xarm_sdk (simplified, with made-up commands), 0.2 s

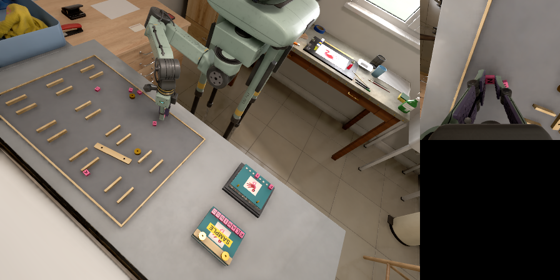R 515 -83 831, 0 0 -100, 91 41 0, 18. Base. Camera 990 278 1554, -58 -14 -80, -56 79 26
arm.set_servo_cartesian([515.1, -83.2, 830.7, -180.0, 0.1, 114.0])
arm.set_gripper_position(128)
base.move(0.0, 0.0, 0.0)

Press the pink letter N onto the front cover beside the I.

arm.set_servo_cartesian([513.2, -61.3, 870.7, -179.6, 0.4, 113.0])
arm.set_gripper_position(2)
base.move(-0.2, -0.1, 0.0)
